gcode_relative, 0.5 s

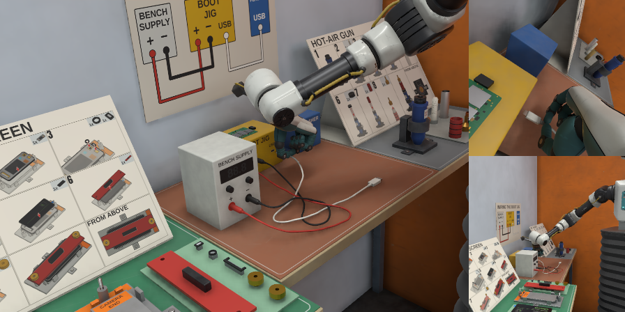R 173 -647 35, 7 -7 -100, -91 -41 -4, 0, tips 18 38 106, 20 52 108, 7 45 63, -10 43 56, -22 41 51. Base. Camera 561 348 514, -23 -89 -40, -95 28 -9

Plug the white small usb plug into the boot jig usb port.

G91 G1 X3.1 Y-6.0 Z0.8 A0.9 B0.2 C0.0 S0.0
